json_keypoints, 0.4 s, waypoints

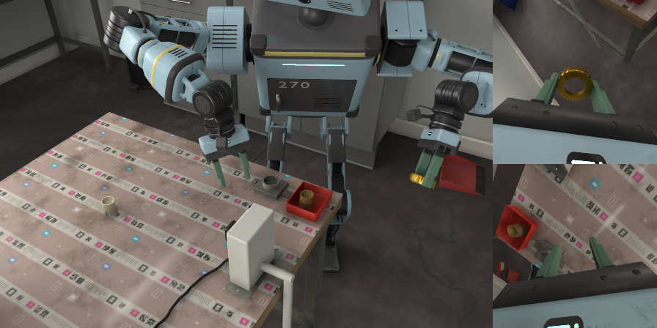R 518 -186 850, 15 20 -97, 42 -90 -12, 52. L 515 256 863, 53 -31 -79, -84 -8 -54, 57. Base. Camera 1388 -45 1575, -78 -10 -61, -10 99 -3
{"right": {"points": [499.2, -211.0, 966.5, 502.7, -154.1, 855.0, 532.5, -218.7, 846.0]}, "left": {"points": [451.1, 293.2, 957.8, 483.0, 253.3, 842.6, 547.2, 259.3, 883.8]}, "base": [0.0, 0.0, 0.000]}

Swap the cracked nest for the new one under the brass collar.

{"right": {"points": [513.6, -285.4, 966.7, 541.1, -262.0, 846.8, 526.0, -332.1, 851.1]}, "left": {"points": [451.2, 293.1, 958.6, 487.2, 253.9, 846.2, 542.3, 259.0, 881.1]}, "base": [-0.3, -0.1, 0.000]}
